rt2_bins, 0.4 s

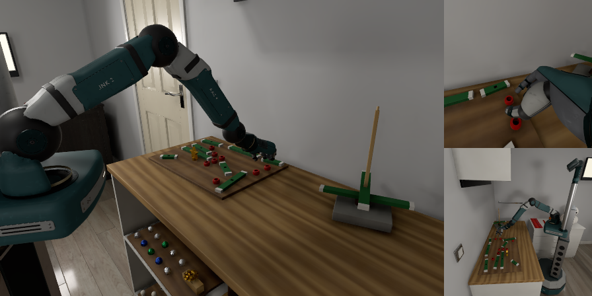R 664 383 894, 10 61 -79, 98 -17 -1, 24, tips 15 20 124, 16 73 125, 6 43 74. Base. Camera 364 -595 1322, 13 93 -35, 99 -16 -4

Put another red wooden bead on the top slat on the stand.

0 141 133 126 128 128 128 192 128 128 128 128 128 128 128 128 128 128 128 128
